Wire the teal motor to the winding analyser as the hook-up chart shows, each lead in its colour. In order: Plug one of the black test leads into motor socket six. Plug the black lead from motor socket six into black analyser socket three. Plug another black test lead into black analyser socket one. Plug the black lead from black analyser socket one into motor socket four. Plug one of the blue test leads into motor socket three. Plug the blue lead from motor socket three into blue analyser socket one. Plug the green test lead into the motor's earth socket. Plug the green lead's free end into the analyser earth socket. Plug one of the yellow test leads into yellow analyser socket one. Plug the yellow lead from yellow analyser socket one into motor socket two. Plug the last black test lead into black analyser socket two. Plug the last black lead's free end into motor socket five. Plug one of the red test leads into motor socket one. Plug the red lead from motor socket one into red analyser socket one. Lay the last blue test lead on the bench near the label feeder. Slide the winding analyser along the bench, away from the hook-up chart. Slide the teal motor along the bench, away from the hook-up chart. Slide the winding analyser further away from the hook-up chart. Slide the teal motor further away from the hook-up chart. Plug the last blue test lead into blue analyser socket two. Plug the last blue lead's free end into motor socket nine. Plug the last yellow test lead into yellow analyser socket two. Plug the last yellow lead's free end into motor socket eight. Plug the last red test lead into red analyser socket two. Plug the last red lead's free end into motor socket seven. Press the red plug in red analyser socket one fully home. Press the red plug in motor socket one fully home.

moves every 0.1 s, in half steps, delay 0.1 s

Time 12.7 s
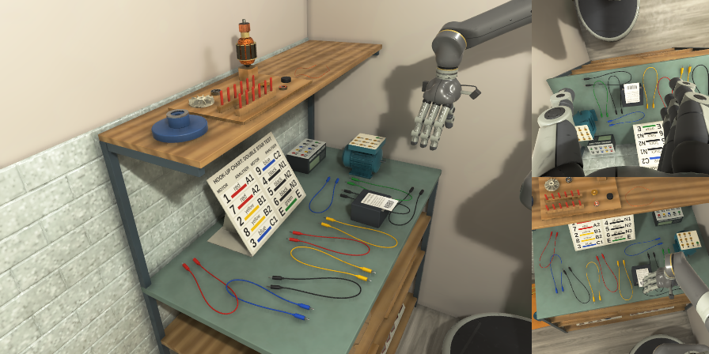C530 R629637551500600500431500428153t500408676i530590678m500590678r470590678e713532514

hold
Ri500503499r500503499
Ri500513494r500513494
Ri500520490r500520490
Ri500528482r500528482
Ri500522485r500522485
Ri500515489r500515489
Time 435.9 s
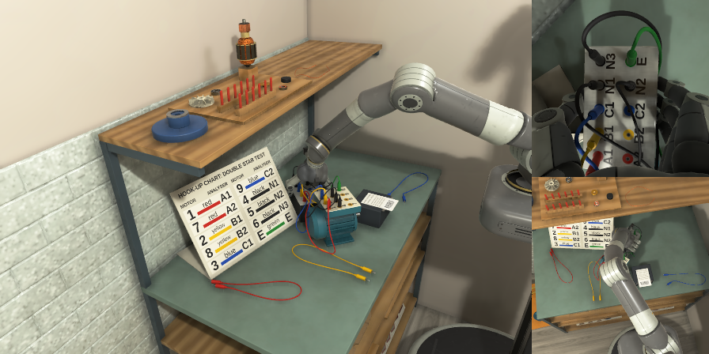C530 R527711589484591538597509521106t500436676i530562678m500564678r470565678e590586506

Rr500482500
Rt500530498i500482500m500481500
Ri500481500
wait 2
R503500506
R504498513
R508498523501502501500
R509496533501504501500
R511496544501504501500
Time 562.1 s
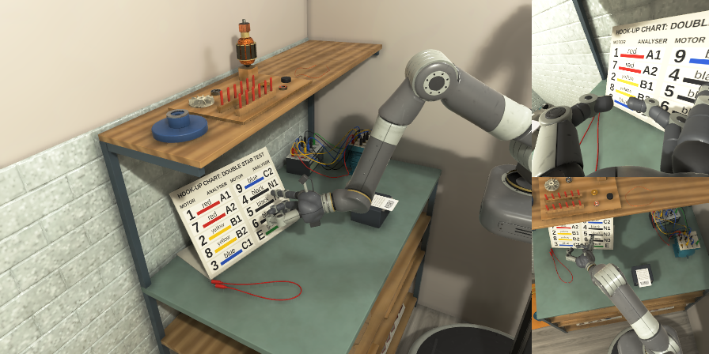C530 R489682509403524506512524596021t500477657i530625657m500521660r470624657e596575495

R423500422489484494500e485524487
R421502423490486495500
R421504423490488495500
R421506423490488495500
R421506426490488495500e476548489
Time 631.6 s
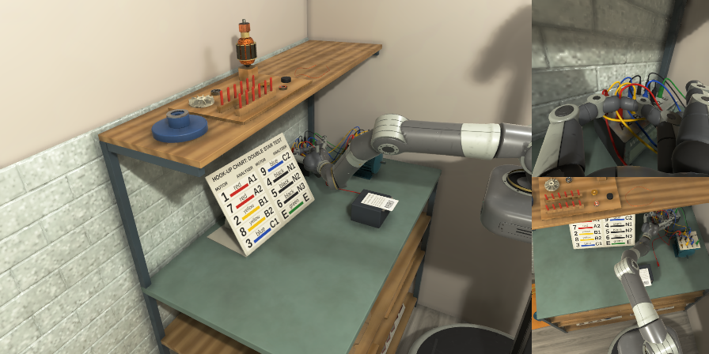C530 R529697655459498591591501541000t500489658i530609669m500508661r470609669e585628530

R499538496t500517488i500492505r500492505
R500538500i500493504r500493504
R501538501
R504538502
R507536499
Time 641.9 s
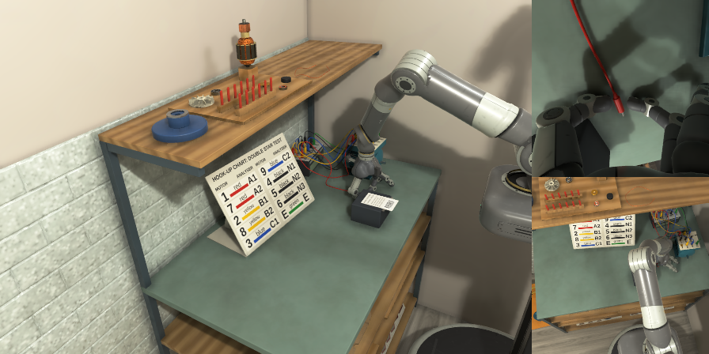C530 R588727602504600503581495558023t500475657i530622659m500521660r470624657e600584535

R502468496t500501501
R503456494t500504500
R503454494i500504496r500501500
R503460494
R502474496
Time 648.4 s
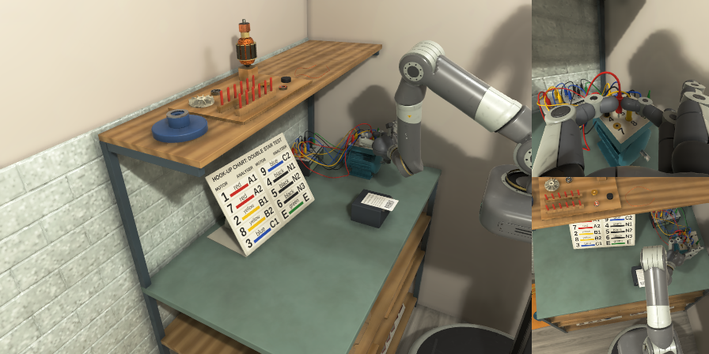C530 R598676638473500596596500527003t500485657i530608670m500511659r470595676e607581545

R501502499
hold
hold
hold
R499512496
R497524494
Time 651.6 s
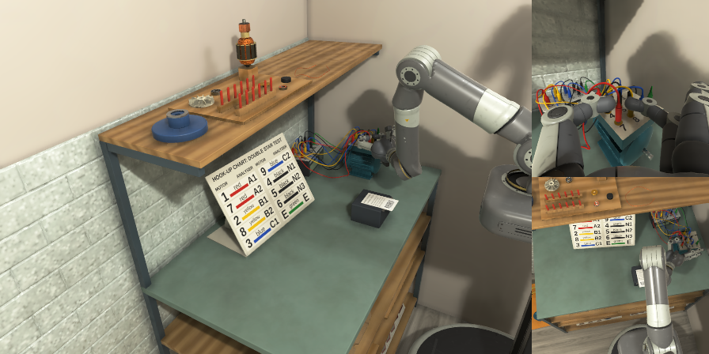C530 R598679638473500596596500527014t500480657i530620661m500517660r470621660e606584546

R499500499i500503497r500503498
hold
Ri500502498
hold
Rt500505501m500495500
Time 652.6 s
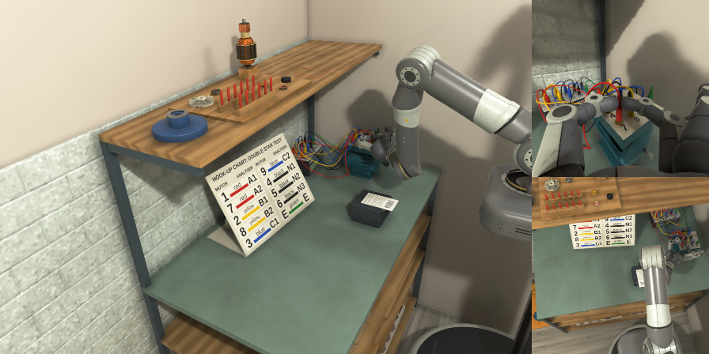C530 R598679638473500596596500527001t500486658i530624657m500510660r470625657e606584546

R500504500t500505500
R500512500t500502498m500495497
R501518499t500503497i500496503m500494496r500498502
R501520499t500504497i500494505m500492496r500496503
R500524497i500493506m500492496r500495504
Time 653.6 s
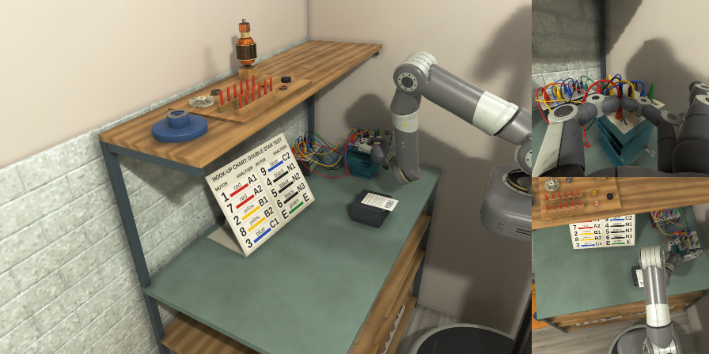C530 R598681637473498596596501527000t500487659i530614665m500509661r470614665e604588547

Rt500508495i500497502m500487492r500498501
R499528501i500497502r500498502
R503528503t500509494m500486491r500497502
R506528500i500497502m500485491r500496502
R504524499
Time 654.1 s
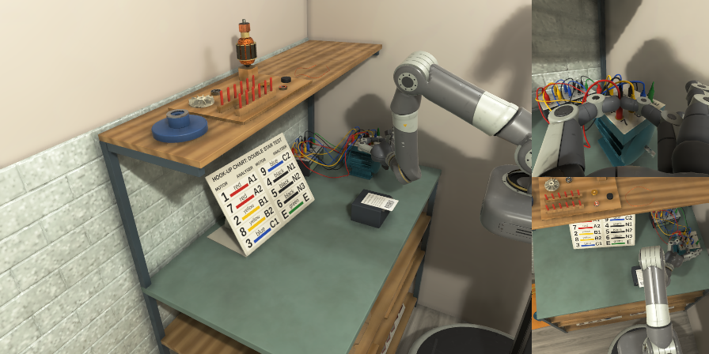C530 R598681638473498596596501527000t500487659i530611668m500509661r470611668e604588547

R501514499t500510494i500497502m500484490r500498501
R501508499t500511493m500483489r500498501
hold
Ri500497501m500482488r500498502
hold
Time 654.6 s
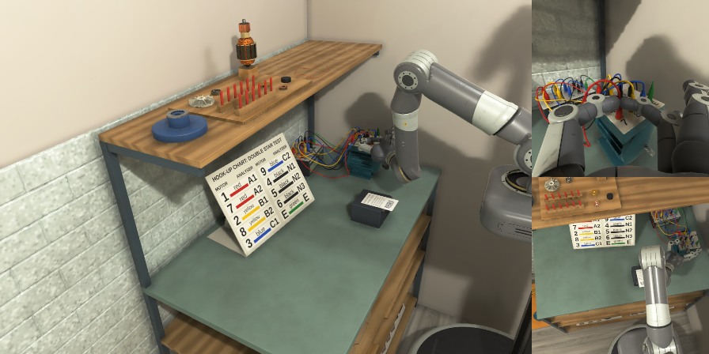C530 R598681637473499596596501527000t500487659i530607670m500509661r470607670e605587546

Rt500512492i500497502m500480487r500497502
R500504500t500506496i500500501m500490494r500499500
R500498500t500501500i500502499m500499500r500501499
R500496500t500498500m500502500
Rt500497500i500501499m500503500
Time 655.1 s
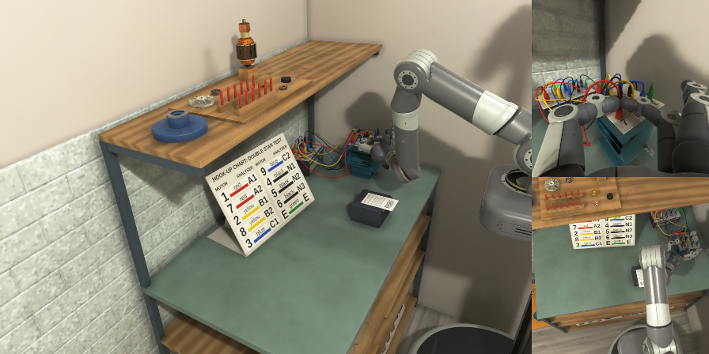C530 R598681637473500596596500527000t500487659i530606671m500509661r470606670e605586546

R499496501t500495500m500505500
Rt500492500i500505497m500509500r500505497
R500500494t500492499i500511492m500510499r500511492
R505498485i500513491r500513490
R510496469i500512491r500512491
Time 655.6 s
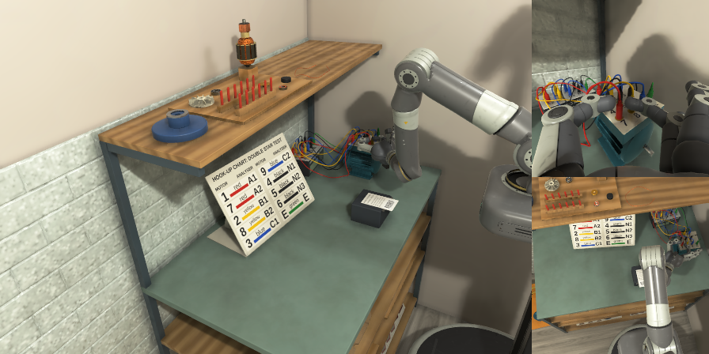C530 R598681637473500596596500527016t500479658i530613666m500518661r470613666e605586546

R512494454t500499500i500508494m500501500
R515490440i500505496r500505496
R519488429
R515492440
R508496473
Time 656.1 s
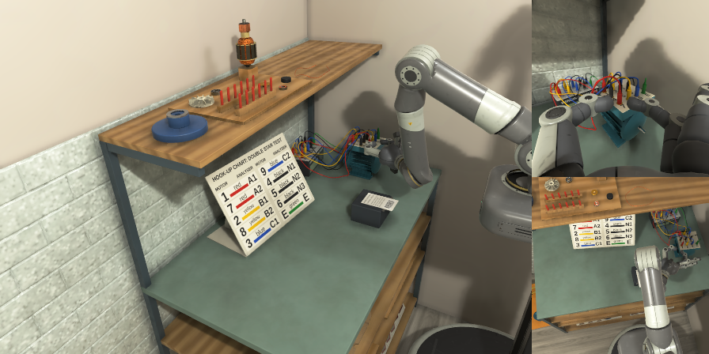C530 R602678620473500596596500527020t500477658i530625657m500521660r470624657e603582539

hold
hold
hold
R484498482497496497500
R468498465493490495500
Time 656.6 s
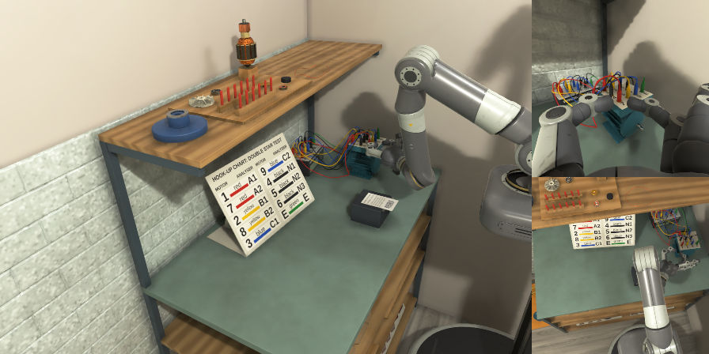C530 R601678618472501596596500528020t500477658i530625657m500521660r470624657e603581538

R459496456490488493500
R454496453490486493500
R450500451488484492500
R443502447486480491500
R439506445486480491500
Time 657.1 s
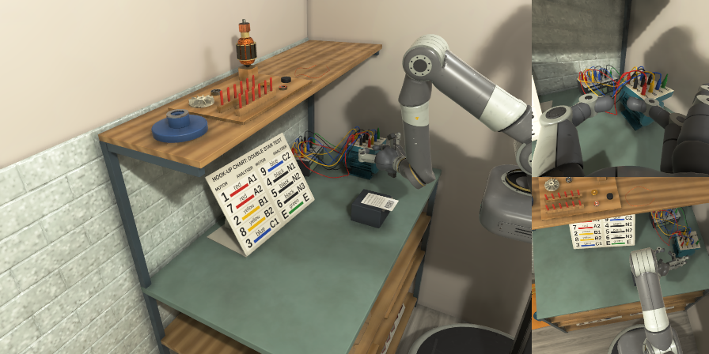C530 R589678606461512591592497540020t500477658i530625657m500520660r470624657e605573531

R433510445485478489500
R426518446484476488500
R424526450482476489500
R420534454481474488500
R420542460481474488500
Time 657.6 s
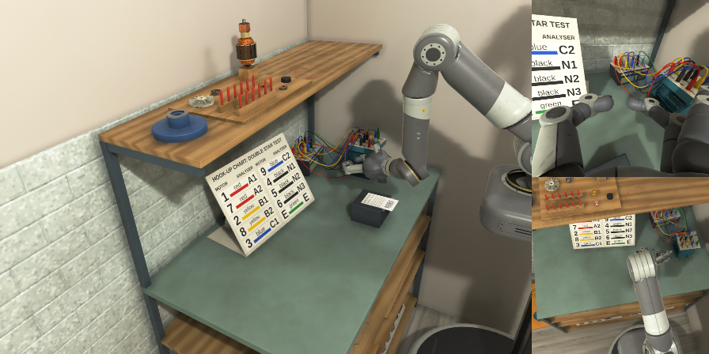C530 R567684590443531576579495561020t500477658i530625657m500520660r470624657e609565524

R421550467481474488500
R423556473484476488500
R426560481485480489500
R430562489488484492500
R434560499490486493500
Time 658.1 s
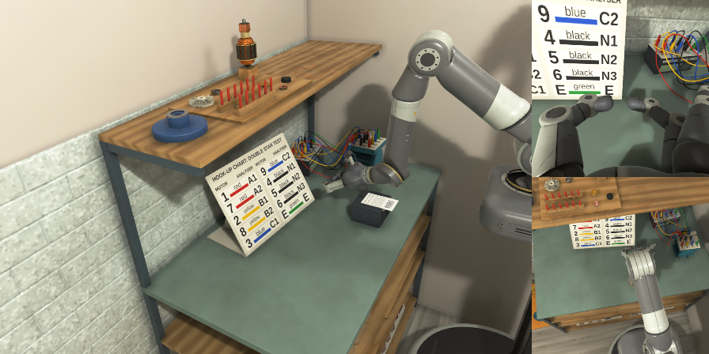C530 R545700582433546559565498576020t500477658i530625657m500520660r470624657e604572527

R439554507490486493500
R443544517490488495500
R449534525492490497500
R455526528494494497500e489528515
R460518531
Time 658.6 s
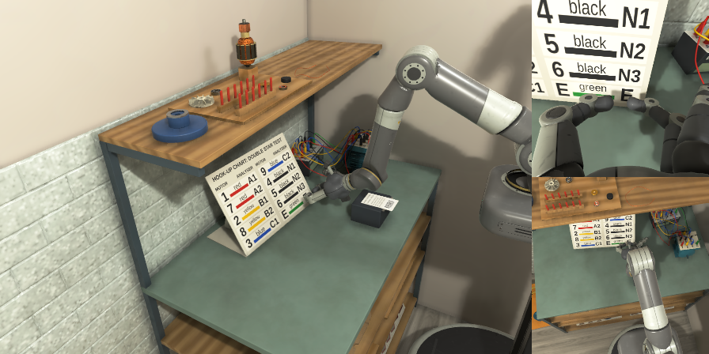C530 R530712586430552549558500582020t500477658i530625657m500520660r470624657e601580532

R469508526
R481500523
R487498518
R487500515
R485500514
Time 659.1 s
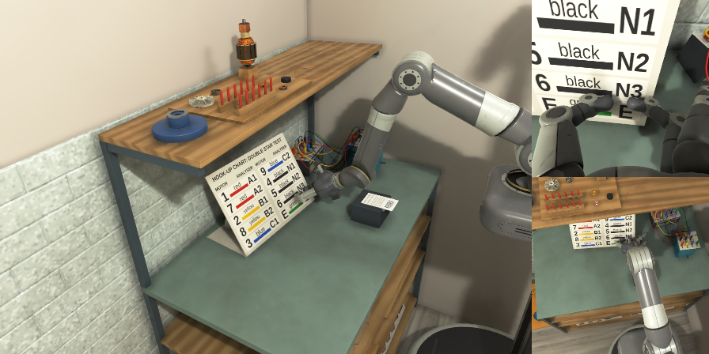C530 R523713592430553548557500582020t500477658i530625657m500520660r470624657e599585535

R485500514
R485500514
R487500515
R487500515
R485500514
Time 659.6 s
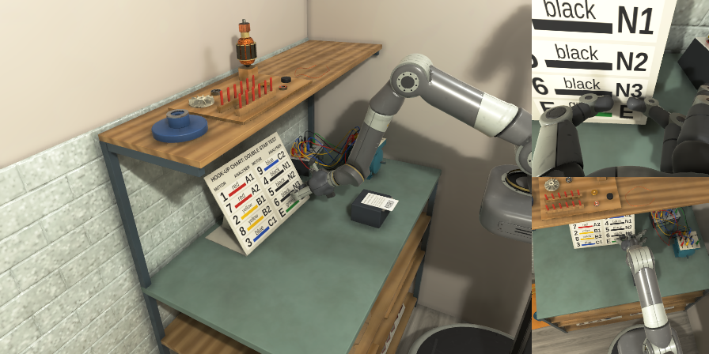C530 R519713596430553548557500582020t500477658i530625657m500520660r470624657e599586536

R487500512
R488500511
R491500508
R496500504
hold
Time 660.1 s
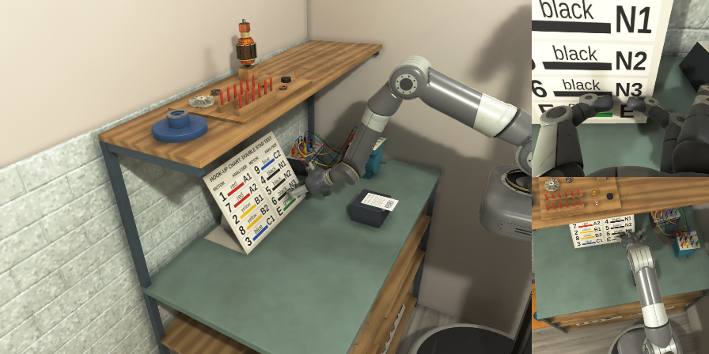C530 R516713599430553548557500582020t500477658i530625657m500520660r470624657e598588537

R499500501
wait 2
R509488498
R520478495501502499500
R529470493e509468483
R533466494500502500500
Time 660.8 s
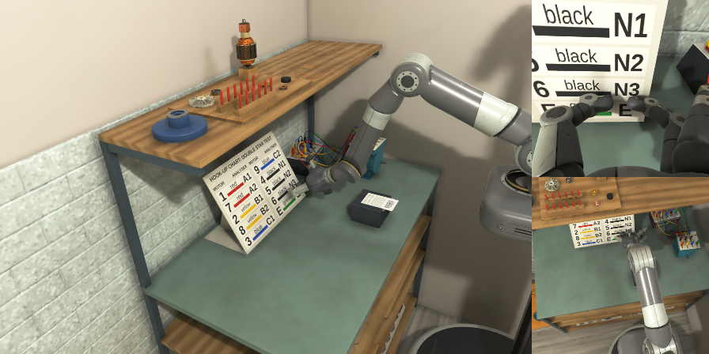C530 R518711598431553549558500582020t500477658i530625657m500520660r470624657e599585536

R535462500501504499500
R538456509501508499500
R537450520500510497500
R537448531502512496500
R535448547502514496500
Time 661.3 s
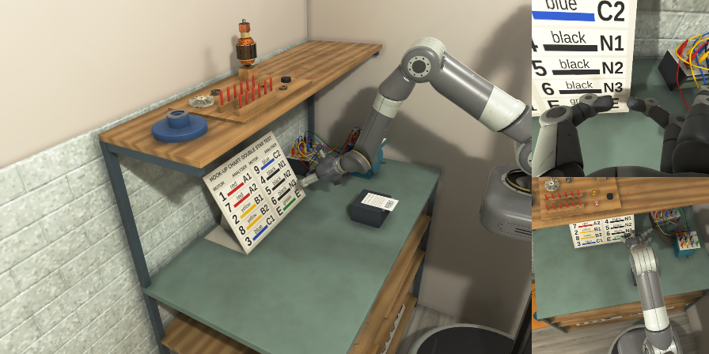C530 R529698601435554554563498578020t500477658i530625657m500520660r470624657e607572532

R527448556502514496500
R520450566503514494500
R511452574503514494500e503490489
R501456578503514494500e493500490
R494466579503514494500e485512492
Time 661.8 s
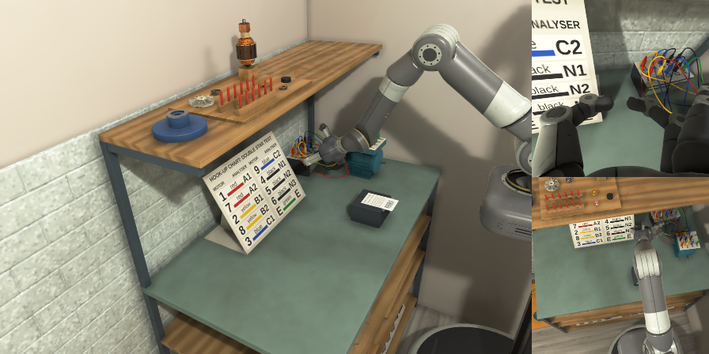C530 R535684619445555563573494569020t500477658i530625657m500520660r470624657e610567530

R485476579502516496500
R478484577502514496500
R474496570503512497500
R475506564503510497500
R472514558503506497500
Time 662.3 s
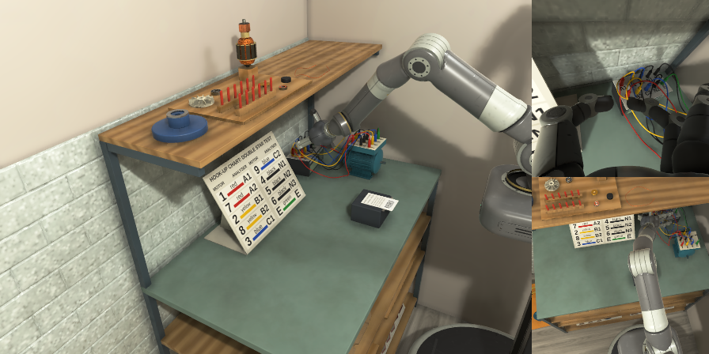C530 R531679638455556570580490560020t500477658i530625657m500520660r470624657e604574530

R472518553501504499500
R477522546
R480522540503502500500
R483520532503502500500
R485518525500502500500
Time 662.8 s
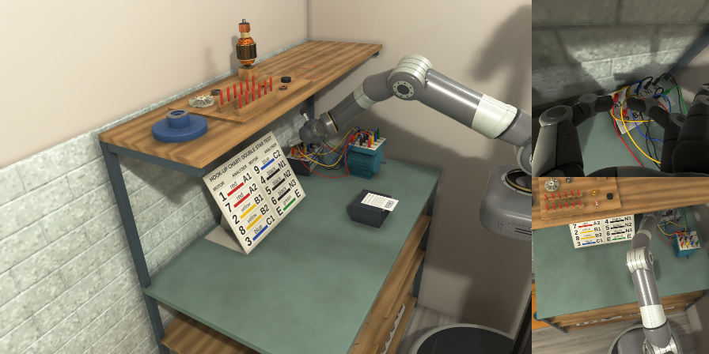C530 R524684653458556572582488556020t500477658i530625657m500520660r470624657e597589535

R492508515
R498502504
hold
hold
R494514508t500503500m500497500
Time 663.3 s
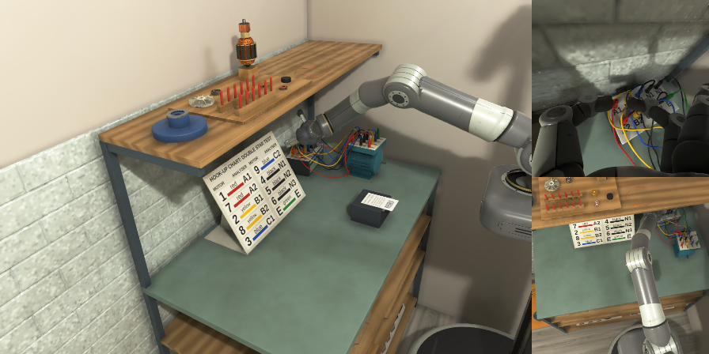C530 R522687656459556572582488556020t500477658i530625657m500520660r470624657e595594536

R489528515t500503499i500499501m500495498r500499501
R488532516t500503500i500500499m500498500r500501500
R491528514t500503498i500499501m500494497r500498502
R494522508t500501500i500501499m500501501r500501500
R497516506i500504496
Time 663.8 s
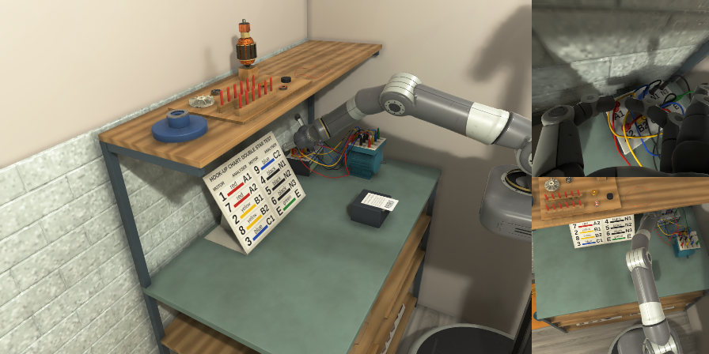C530 R520693659459556572582488556013t500480658i530622659m500517659r470625657e594602539

R500510503i500503497r500502498
R500504500m500502501
Ri500503497
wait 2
Rt500502500i500503498m500499500
Rt500505500m500495500
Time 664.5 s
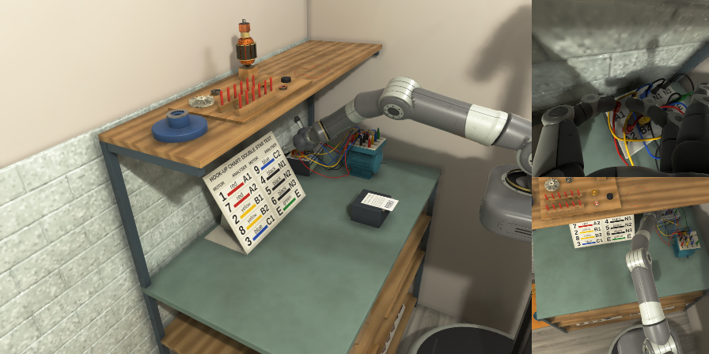C530 R519695660459556572582488556014t500481658i530622659m500518660r470625657e593604540

hold
Rt500504500m500495500
Rt500504500m500495500
Rm500495500
Rt500504500m500495500
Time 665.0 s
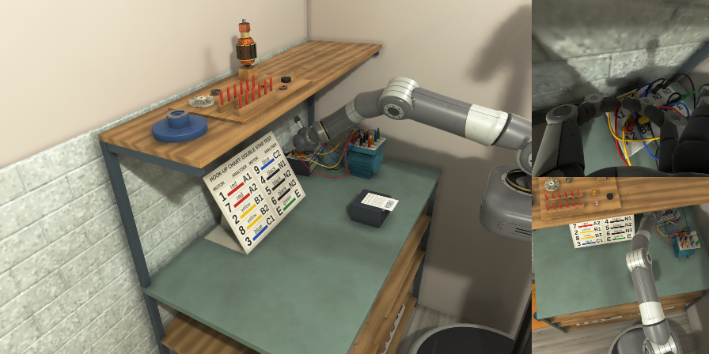C530 R519695660459556572582488556004t500486658i530624657m500512660r470625657e593604540

Rt500504500m500494499
Rt500504500m500494499
Rt500504500m500494499
Rt500505500m500494499
R499504501
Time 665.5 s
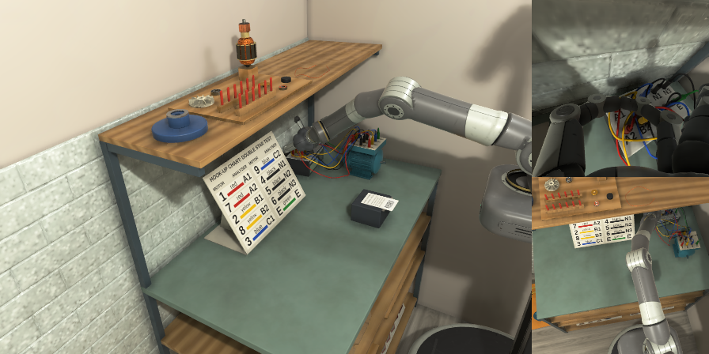C530 R519695660459556572582488556000t500489659i530625657m500508662r470625657e593604540

R498508504t500506499
R498516504t500505496i500498502m500490494r500498502
R500526503t500511491i500494505m500480486r500493506
R501532501t500516487i500493506m500471478
R503538500t500517488i500492506r500492506
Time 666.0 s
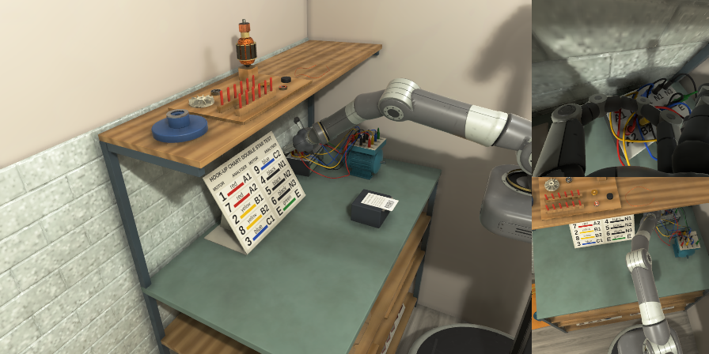C530 R519696660459555573582488556000t500491658i530621660m500508661r470621660e593606540

R503538500i500492506r500492506
R504540499i500492506r500492506
R504540499i500492505r500492505
R506540497i500492505r500492505
R503540497i500492505r500492505
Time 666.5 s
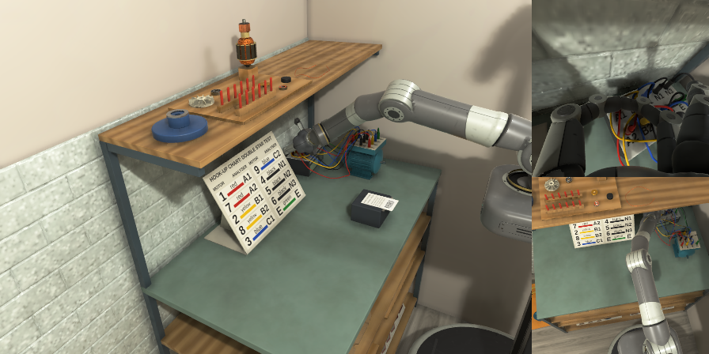C530 R519697660458554573582488556000t500491657i530609668m500508660r470609669e593606540

R500540497i500492505r500492505
R500540500i500492505r500492505
R501540504i500493504r500494503
R503540506
R507540505i500498501
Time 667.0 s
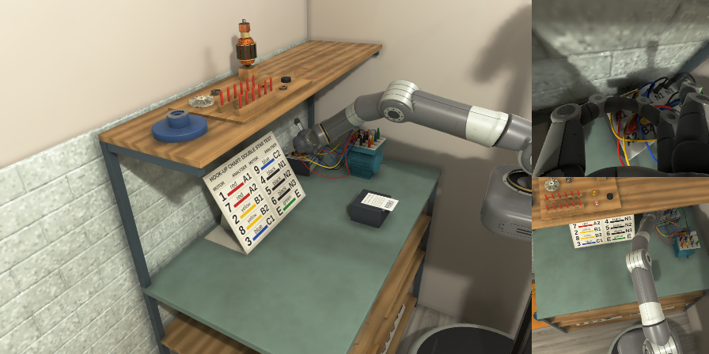C530 R519697660458554573582488556000t500491657i530599675m500508660r470601674e593607540

R506532503i500499500r500496501
R503522503r500496502
R501518501i500499500r500495502
Ri500498501
hold
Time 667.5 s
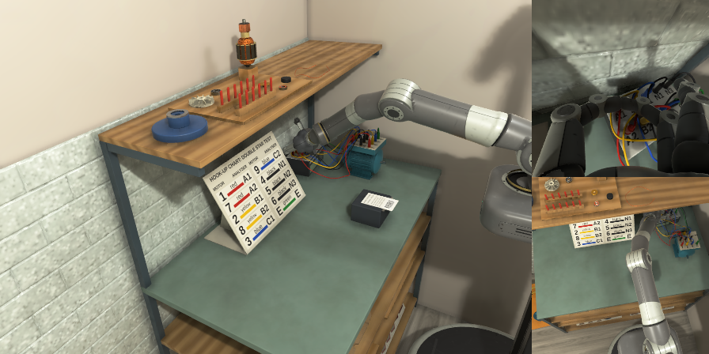C530 R519696660459555573582488556000t500491657i530596676m500508660r470598675e593606540

hold
R500508503t500516490i500500499m500473481r500498501
R500500503t500507494i500510495m500484489r500507496
R500496503t500494498i500523486m500502496r500520488
R501492501t500487500i500522486m500512499r500521487
